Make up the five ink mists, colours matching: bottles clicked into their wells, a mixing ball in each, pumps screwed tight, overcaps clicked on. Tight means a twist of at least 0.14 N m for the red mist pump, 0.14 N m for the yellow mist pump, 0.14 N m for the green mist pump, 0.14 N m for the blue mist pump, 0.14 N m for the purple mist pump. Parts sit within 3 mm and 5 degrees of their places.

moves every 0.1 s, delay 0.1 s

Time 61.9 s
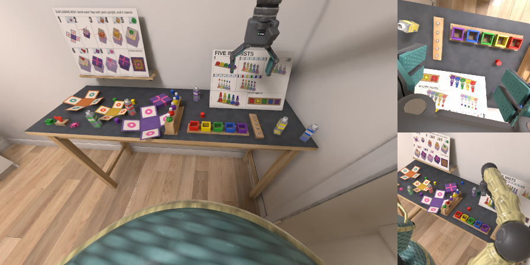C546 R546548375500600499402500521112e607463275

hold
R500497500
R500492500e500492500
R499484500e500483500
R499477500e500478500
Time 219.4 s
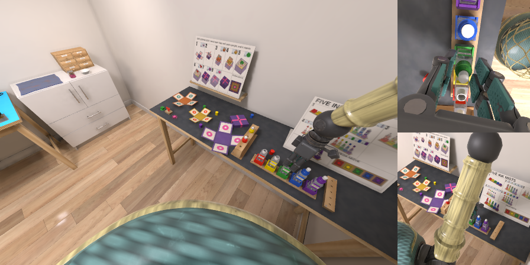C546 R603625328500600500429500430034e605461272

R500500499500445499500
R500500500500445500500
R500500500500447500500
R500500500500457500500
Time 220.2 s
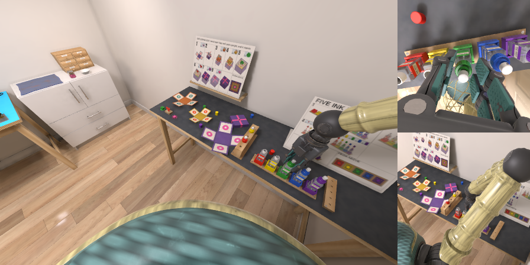C546 R603625328500600500541500409034e634474259

R499500500500500500466
hold
hold
hold
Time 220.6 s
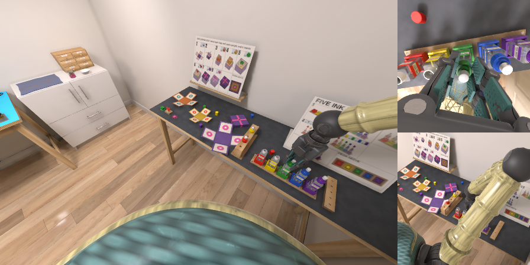C546 R603625328500600500541500409023e634474259

R500500500500504500500e500501500
R500501500500523500500
R500501500500544500500
R499502500500554500500
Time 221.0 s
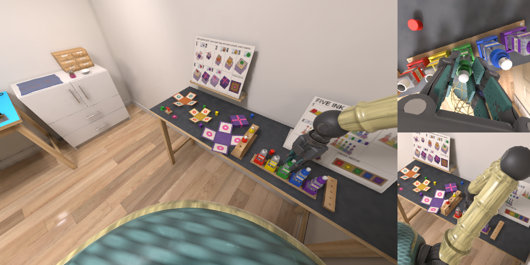C546 R602625328500600500520500402023e631472260

R499503500499556500500
R500503500500556501500
R500503500500557501500
R500503500500557500500
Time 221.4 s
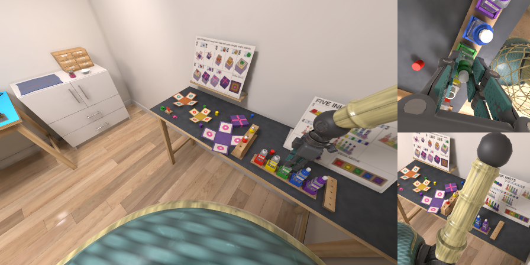C546 R603625328499600500441500419023e613464269

R499503500500556500500
R500503500500556500500
R500503500500556500500
R500503500500556500500
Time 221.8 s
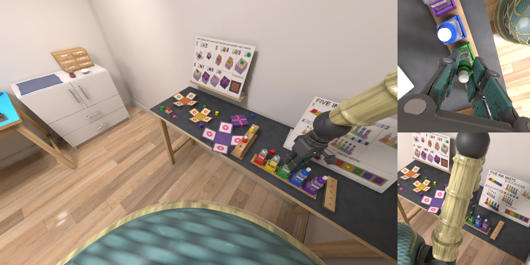C546 R603626328500600500401500489023e596459276

R500503500500556500500
R500503500500557501500
R500503500500557501500
R500503500500556501500
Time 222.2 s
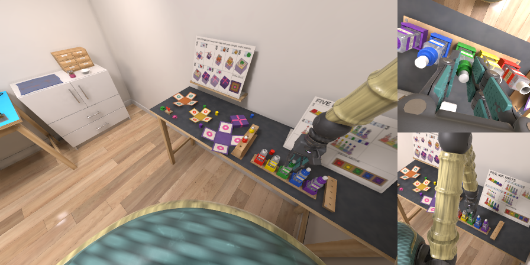C546 R603626328500600500425500566023e582458283

R499503500500556500500
R499503500500556500500
R499503500500556501500
R500503500500557501500
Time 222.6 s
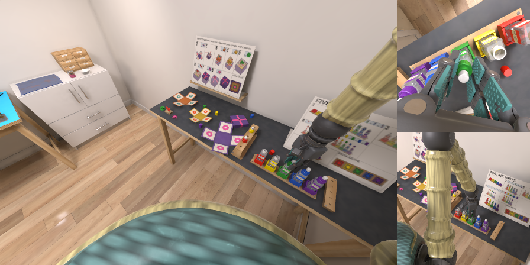C546 R603626328500600500497500600023e568459290

R500503500500555501500e469510518
R499503500500544500500
R499503500500532500511
R500503500500517500500
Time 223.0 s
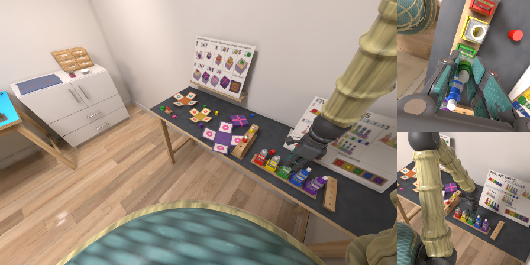C546 R603626328500600500563500577023e554462296

R500502500500506500500
hold
hold
hold
